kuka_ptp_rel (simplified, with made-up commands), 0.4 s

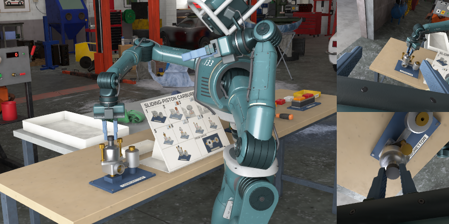R joints 103 19 -111 91 -78 74 155, 472 -50 182, 0 0 -100, -100 -5 0, 25. L joints 10 67 92 143 -50 99 28, 188 294 512, 84 -46 -29, -49 -87 -6, 110. Torso joints 486. Base. Camera 308 1535 659, -3 -97 -24, -100 4 -2

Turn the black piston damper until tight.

R: PTP_REL {A1 0.04, A2 -0.25, A3 -0.08, A4 -0.17, A5 0.03, A6 0.26, A7 0.39}
R: GRIP(39.5)
